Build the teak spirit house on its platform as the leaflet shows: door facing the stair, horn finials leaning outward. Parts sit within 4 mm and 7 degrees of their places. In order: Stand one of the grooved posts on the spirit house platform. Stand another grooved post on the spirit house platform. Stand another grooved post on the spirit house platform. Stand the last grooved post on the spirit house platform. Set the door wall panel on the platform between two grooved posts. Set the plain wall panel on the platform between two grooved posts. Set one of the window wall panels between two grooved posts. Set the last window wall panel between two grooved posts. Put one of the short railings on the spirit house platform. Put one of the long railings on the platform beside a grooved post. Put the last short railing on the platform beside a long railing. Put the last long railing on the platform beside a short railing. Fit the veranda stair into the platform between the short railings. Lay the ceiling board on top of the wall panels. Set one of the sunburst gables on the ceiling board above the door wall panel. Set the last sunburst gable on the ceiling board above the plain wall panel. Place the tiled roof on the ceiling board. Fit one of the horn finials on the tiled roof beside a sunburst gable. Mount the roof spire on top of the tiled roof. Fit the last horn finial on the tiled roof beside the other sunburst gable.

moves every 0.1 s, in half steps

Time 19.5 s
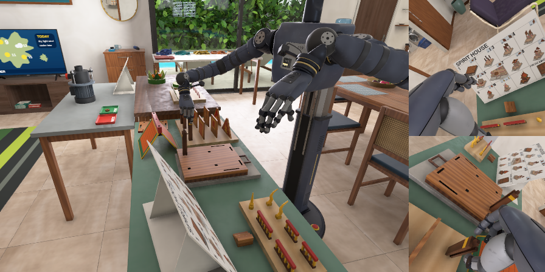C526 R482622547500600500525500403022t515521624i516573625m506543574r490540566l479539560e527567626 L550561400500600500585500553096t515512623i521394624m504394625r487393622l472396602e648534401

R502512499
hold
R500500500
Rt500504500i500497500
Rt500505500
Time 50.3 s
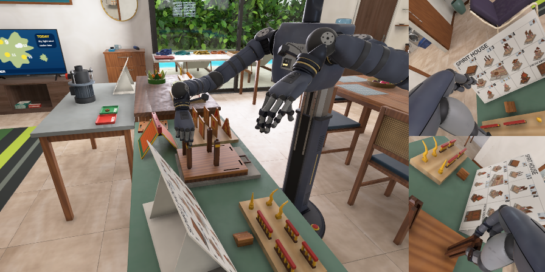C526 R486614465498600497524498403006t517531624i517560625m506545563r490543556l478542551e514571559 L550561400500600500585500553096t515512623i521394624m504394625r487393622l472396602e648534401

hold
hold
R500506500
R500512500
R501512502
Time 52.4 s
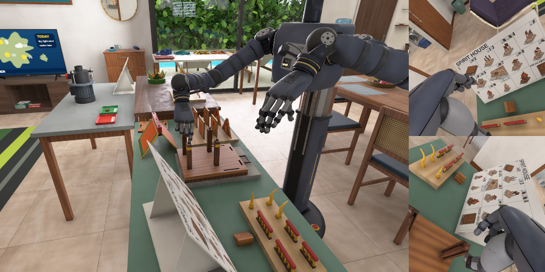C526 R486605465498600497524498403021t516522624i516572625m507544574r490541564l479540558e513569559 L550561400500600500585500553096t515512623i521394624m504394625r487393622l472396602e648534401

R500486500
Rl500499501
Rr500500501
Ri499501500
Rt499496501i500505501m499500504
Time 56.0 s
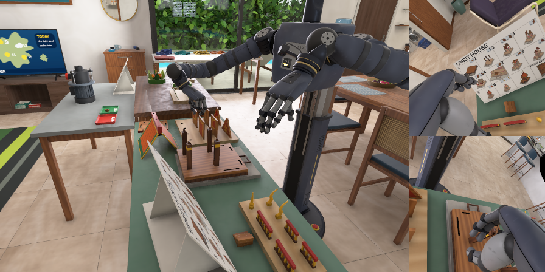C526 R493603527502600499595498470018t516531624i524564625m506564625r490540566l478539559e509564595 L550561400500600500585500553096t515512623i521394624m504394625r487393622l472396602e648534401

R507512572501464497500t499496501i500502501m500501501r500500501l500500501e492460548
R509514571501462497500i500501500e496466542
R509516569502462499500e497466537
R509518569500464500500e499468537
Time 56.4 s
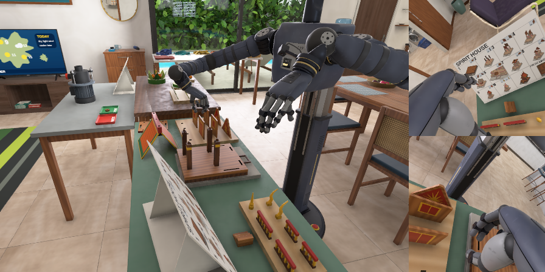C526 R495606542503600500600497497022t515528624i524565625m506565625r490540566l478539560e508557604 L550561400500600500585500553096t515512623i521394624m504394625r487393622l472396602e648534401

R509522569501464497500e502474535
R509526569501464497500e504476533
R508534567502468499500e507484531
R506540562500472500500
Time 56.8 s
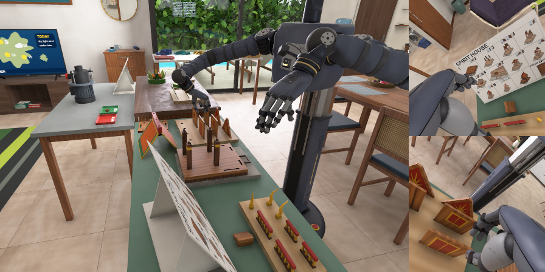C526 R497612557504600501598496522022t515528624i524565625m506565625r490540566l478539560e509552612 L550561400500600500585500553096t515512623i521394624m504394625r487393622l472396602e648534401

R506542545500482500500
R503538526502492499500
R502524510
R501508502500500500500
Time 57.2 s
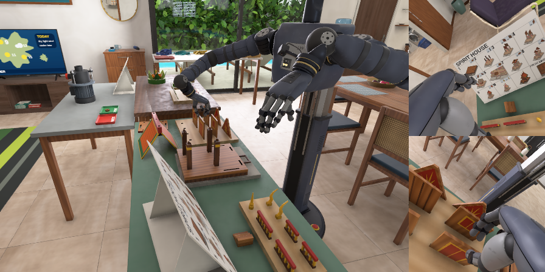C526 R498619562504600502596495528022t515528624i524565625m506565625r490540566l478539560e511553614 L550561400500600500585500553096t515512623i521394624m504394625r487393622l472396602e648534401

hold
hold
R500516500
R500532500
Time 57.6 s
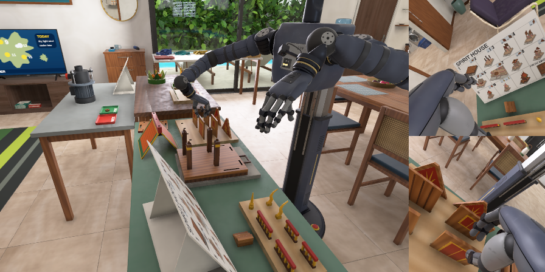C526 R498620562504600501596496528022t515528624i524565625m506565625r490540566l478539560e511553614 L550561400500600500585500553096t515512623i521394624m504394625r487393622l472396602e648534401

R500536500
R500532500
R500528500
R500520500
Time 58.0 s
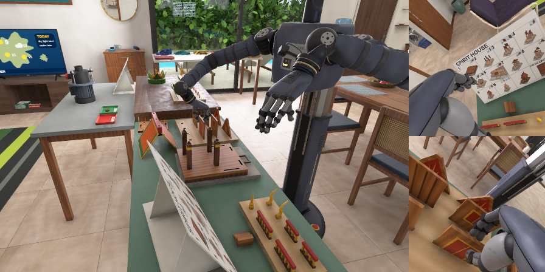C526 R498628561504600501596496528022t515528624i524565625m506565625r490540566l478539560e511556613 L550561400500600500585500553096t515512623i521394624m504394625r487393622l472396602e648534401

R500510500
hold
hold
Rt500504500i500496500m500496500
Rt500505500m500495500
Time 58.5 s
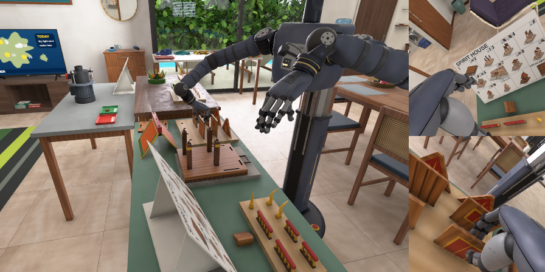C526 R498629561504600501596496528022t515528624i524565625m506565625r490540566l478539560e511557612 L550561400500600500585500553096t515512623i521394624m504394625r487393622l472396602e648534401

Ri500496500m500495500
Rt500504500i500495500m500495500
Rt500504500m500495500
Ri500495500m500495500
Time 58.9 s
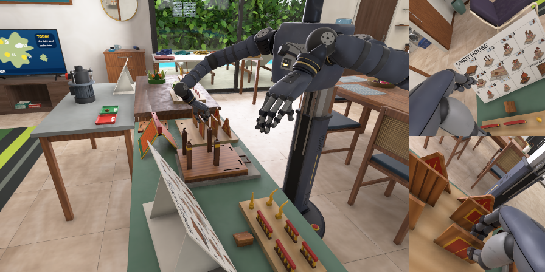C526 R498629561504600501596496528009t515534624i524559625m506558625r490540566l478539560e511557612 L550561400500600500585500553096t515512623i521394624m504394625r487393622l472396602e648534401

Rt500504500i500495500m500495500
Rt500504500i500495500m500495500
Rt500499500i500495500m500499500
Rt500504499i499498500m500498499
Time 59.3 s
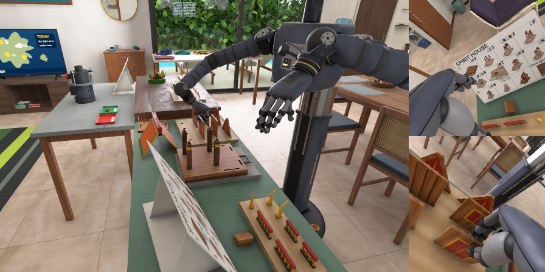C526 R498628561504600501596496528004t515536625i524554626m506554626r490540566l478539560e511557612 L550561400500600500585500553096t515512623i521394624m504394625r487393622l472396602e648534401

Rt501512496i499496498m500495497r500500498l501500498
Rt502520492i498494496m499492495r500500497
R500498500t502521492i498492496m499491495l501500497
R500486500i498491496m499490495r500500497l501500497
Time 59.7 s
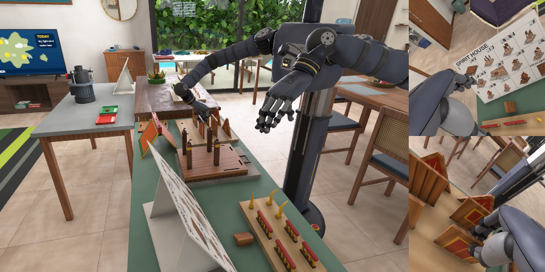C526 R498629561504600501596496528001t515538624i523554625m506554625r490540564l479539558e511557612 L550561400500600500585500553096t515512623i521394624m504394625r487393622l472396602e648534401

R500470500r500500497
R501450497r500500497l501500497
R502434493r500500497
R505416483
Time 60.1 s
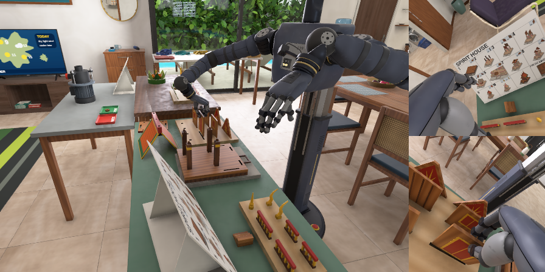C526 R498619561504600501596496528001t515538624i524554625m506554625r491540560l480539554e511553614 L550561400500600500585500553096t515512623i521394624m504394625r487393622l472396602e648534401

R506404470r500500497l500500498e483460494
R509404454e473448478
R512410440500502500500e470448466
R514420429r499501499l500501499e469454452
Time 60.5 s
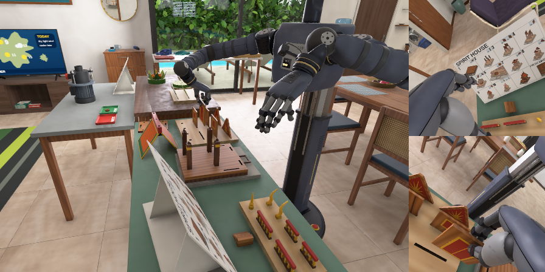C526 R500599552504600501596496527001t515538624i524554625m506554625r491540558l479539553e506544611 L550561400500600500585500553096t515512623i521394624m504394625r487393622l472396602e648534401

R515426420501502497500e470458441
R517436413e471460434 L500500500
R517442408500502500500r500501499l500501499e476474424
R518450404e481480420
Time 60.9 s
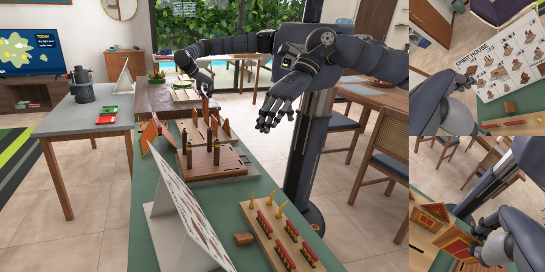C526 R503585534504600502596496526001t515538624i524554625m506554625r490541557l479540552e500536597 L550561400500600500585500553096t515512623i521394624m504394625r487393622l472396602e648534401

R519456401500502500500e484466416
R520464399r500502499l500501499e489470408
R519470397498502501500e496482403
R521482394497502499500e503490405
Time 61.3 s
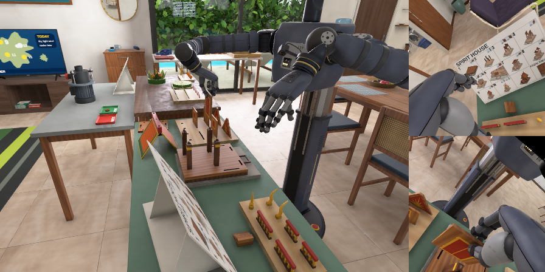C526 R507577512504600502597495525001t515538624i524554625m506554625r490543556l478542551e498531577 L550561400500600500585500553096t515512623i521394624m504394625r487393622l472396602e648533401

R521490396
R519504401500502500500
R517516413
R511530443
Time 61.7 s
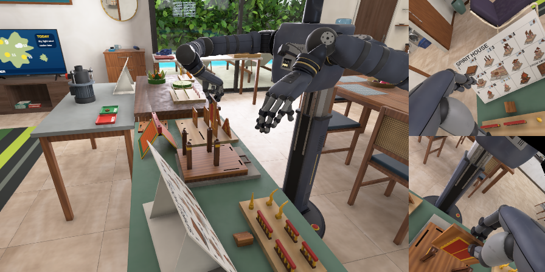C526 R511578491505600502597495524001t515538624i524554625m506554625r490543556l478542550e501531556 L550561400500600500585500553096t515512623i521394624m504394625r487393622l472396602e648534401

R506534470
R501524491
hold
hold
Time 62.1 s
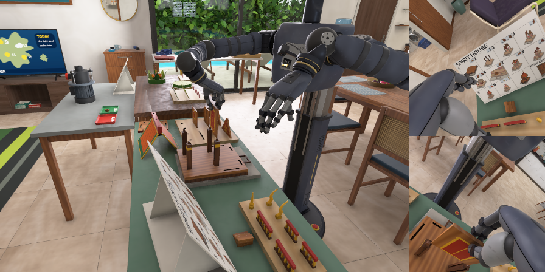C526 R511582487505600502597495524001t515538624i524554625m506554625r490543556l478542550e502534552 L550561400500600500585500553096t515512623i521394624m504394625r487393622l472396602e648534401

hold
R503504501496500501500
R503508501494498500500
R501508504e498498505
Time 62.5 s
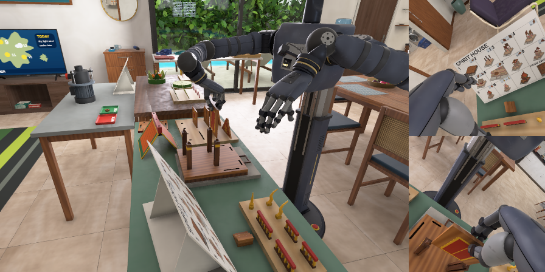C526 R512583487504600499597496524001t515538624i524554625m506554625r490543556l478542550e502535553 L550561400500600500585500553096t515512623i521394624m504394625r487393622l472396602e648534401

R501506502
R500504500
R500506500
R500512500
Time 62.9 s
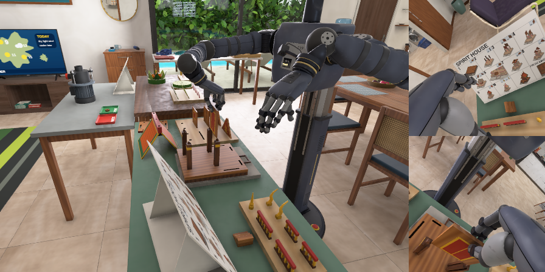C526 R512584487505600499597496525001t515538624i524554625m506554625r490543556l478542550e502534553 L550561400500600500585500553096t515512623i521394624m504394625r487393622l472396602e648534401

R501520502
R501522502
R500520500
R500512500
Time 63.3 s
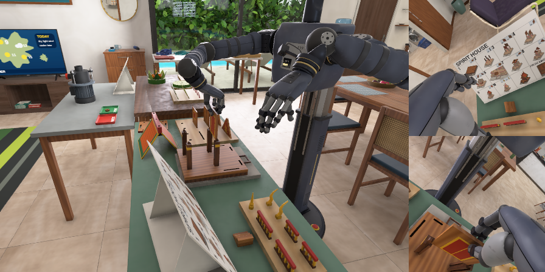C526 R512589487505600499597496525001t515538624i524554625m506554625r490543556l478542550e502537553 L550561400500600500585500553096t515512623i521394624m504394625r487393622l472396602e648534401

hold
R500500500
hold
R500502500
R500516500
